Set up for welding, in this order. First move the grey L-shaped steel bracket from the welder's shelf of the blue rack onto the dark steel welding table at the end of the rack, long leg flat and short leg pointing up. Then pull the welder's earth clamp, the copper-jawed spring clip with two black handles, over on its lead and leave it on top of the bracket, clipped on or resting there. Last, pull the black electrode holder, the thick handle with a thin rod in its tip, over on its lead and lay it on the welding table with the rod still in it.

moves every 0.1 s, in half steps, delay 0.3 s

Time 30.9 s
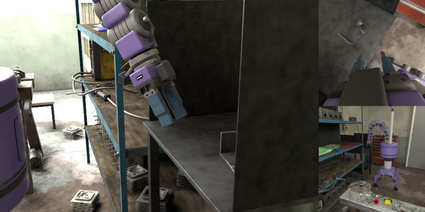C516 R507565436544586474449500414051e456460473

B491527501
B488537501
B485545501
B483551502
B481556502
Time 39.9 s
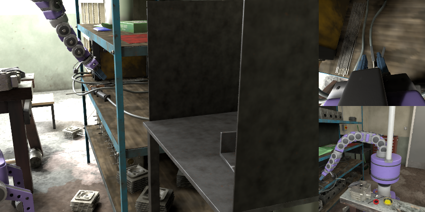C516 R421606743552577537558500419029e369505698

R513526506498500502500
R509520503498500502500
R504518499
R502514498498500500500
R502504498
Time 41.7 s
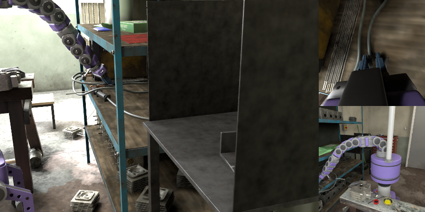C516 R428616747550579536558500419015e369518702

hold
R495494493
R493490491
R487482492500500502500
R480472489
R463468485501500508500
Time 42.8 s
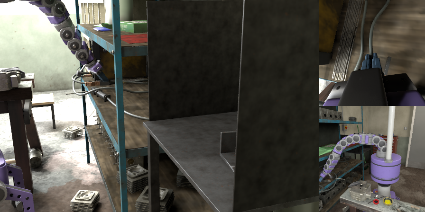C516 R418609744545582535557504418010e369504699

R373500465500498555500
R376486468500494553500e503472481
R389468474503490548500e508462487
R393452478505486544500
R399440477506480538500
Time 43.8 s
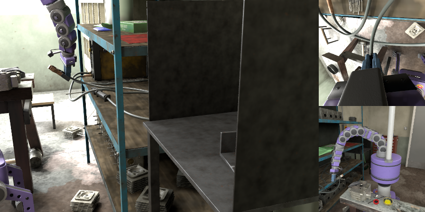C516 R368595728477591536554542427010e365480690

R501408453519438481500e483430470
R515410449520434473500e477430469
R524414446520432469500e477432467
R530418443517430465500
R534424444515432463500
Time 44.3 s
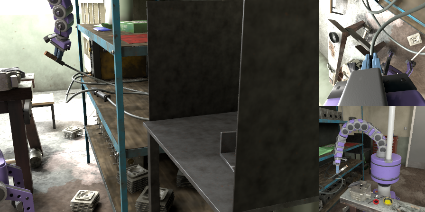C516 R364571716468588535585543469010e360460681

R534432446513436464500
R531442453511446468500
R525452464510456472500
R517464477507468481500
hold
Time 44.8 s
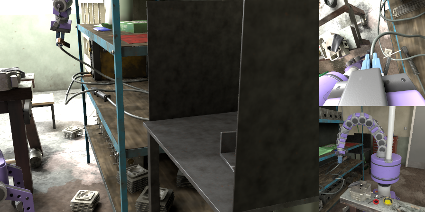C516 R374551701480593530595511529010e353442672

R498492500502494500500
hold
hold
hold
B499498500
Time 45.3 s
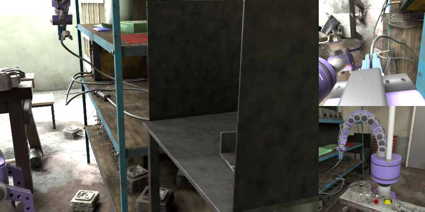C516 R377546697485594530589500545010e352439669

B498491499
B495481497
B492471496
B489462495
B487454494
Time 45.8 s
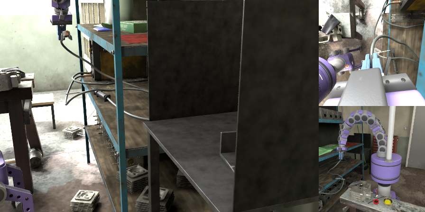C516 R378546694485594530589500545010e353439665

B486447493
B484443492
B483439492
B482437492
B482436491
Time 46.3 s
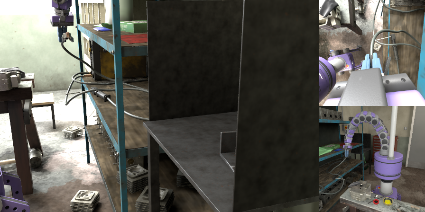C516 R387546664485594531590500543010e362439636

B482436491
B483439492
B484443493
B485449493
B487455494
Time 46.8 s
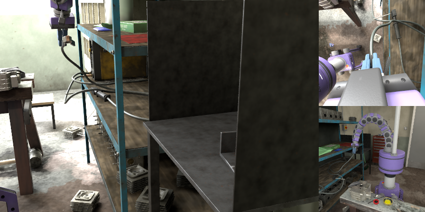C516 R396546625486594531591500540010e371439599

B490463495
B493472496
B495482497
B497492499
B499494499
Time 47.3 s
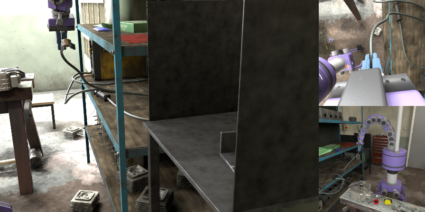C516 R403546599486594532592500538010e376439574

B501488496
B501476494
B501464491
B501454488
B501447486
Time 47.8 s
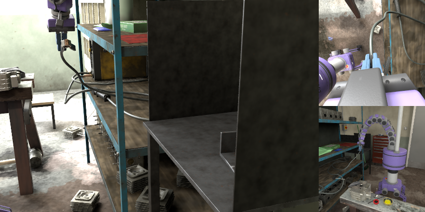C516 R405546594487594531593500537010e379439567

B500443485
B500439483
B501436482
B501435482
B500437483
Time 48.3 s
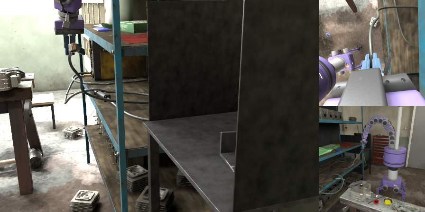C516 R422546559488594532595500532010e394439534

B500440484
R498496502500500498500 B501444485
R498496502 B501450486
B501459489
B500469491
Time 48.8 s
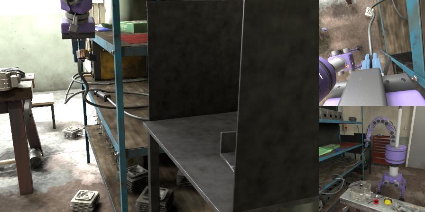C516 R438546520491594533596500526010e408439498

B500479494
B500490497
hold
hold
hold
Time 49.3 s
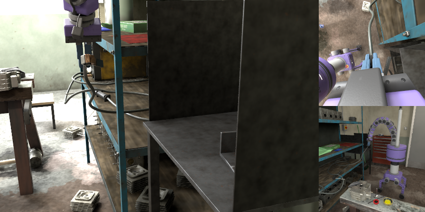C516 R445546502492594534597500524010e414439482

hold
hold
hold
hold
hold
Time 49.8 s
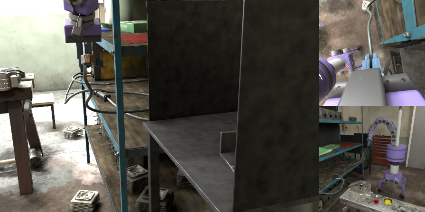C516 R444546503492594533597500524010e414439481

B501499500
B505495502
B511487504
B518479506
B525471508
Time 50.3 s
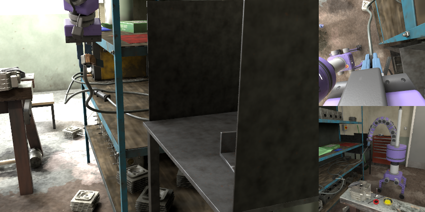C516 R445546503492594533597500524010e415439481

B531465511
B536460513
B540456513
B543453514
B544451515
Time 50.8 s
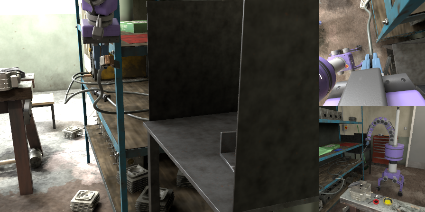C516 R462546495491594533596500527010e433439471

B544451515
B543452515
B541455514
B537459512
B533464511
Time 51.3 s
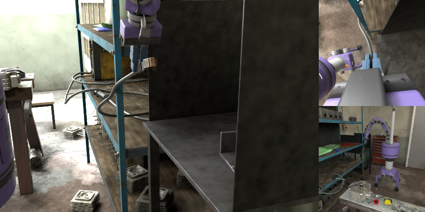C516 R489546483488594532594500533010e461439459

B527470509
B520477507
B514484505
hold
hold
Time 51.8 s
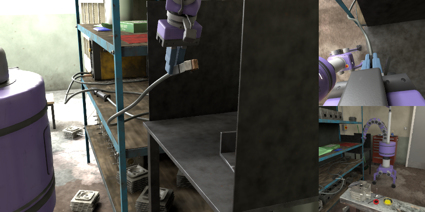C516 R509546475487594532593500537010e481439451

hold
hold
hold
hold
hold
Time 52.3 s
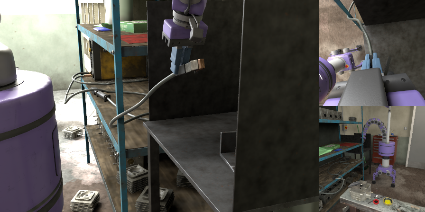C516 R510546476487594531593500537010e483439451

hold
R502500490502496500500
R509506480504488499500
R517514465506476499500
R523522452508466499500
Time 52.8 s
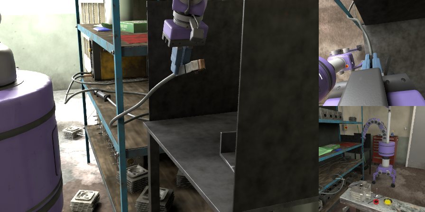C516 R510546475487594532592500538010e484439449

R529530437510456500500
R531538424512450502500
R534538418513450504500
R533538414509450507500
R531536414508452511500
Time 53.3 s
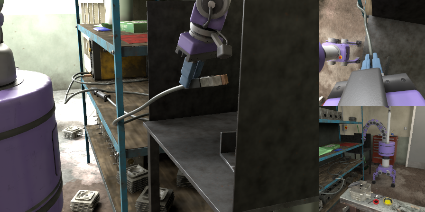C516 R517554462473591532573497569010e501447436

R527536413504454516500
R526534415505458517500
R522530422502462516500
R518524434502470514500
R513518450502478510500e530562457
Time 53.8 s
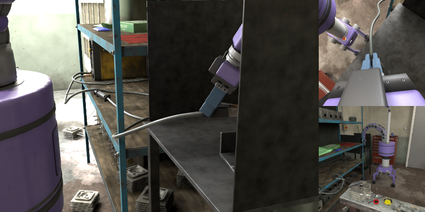C516 R526565439449584520535499594010e522466419

R506508471501488506500
hold
hold
hold
R500500502
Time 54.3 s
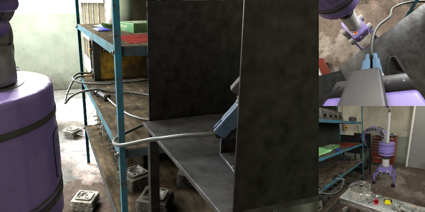C516 R529570428439579511518500598010e528478410

R500508502
R498518502500498500500
R498524500
R498532502
R500538502
